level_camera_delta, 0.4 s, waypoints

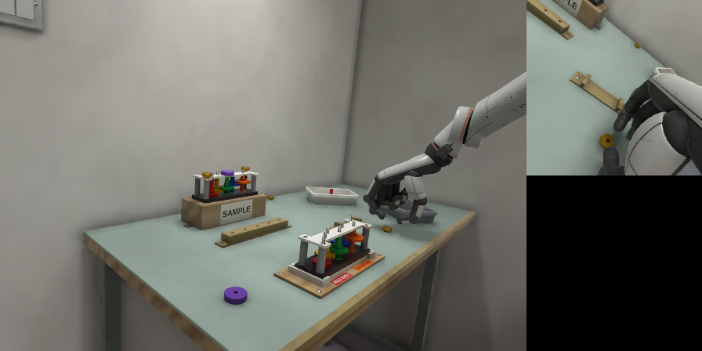R 354 236 807, -1 100 0, -73 0 68, 14, tips 24 41 155, 25 92 156, 9 62 105, -14 57 94, -30 56 85. Base. Camera 1065, 1 17 99, 100 -7 0

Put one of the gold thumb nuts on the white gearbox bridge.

R496511504500500500501t500500500i500500500m500500501r500500501l501500500 B500500500
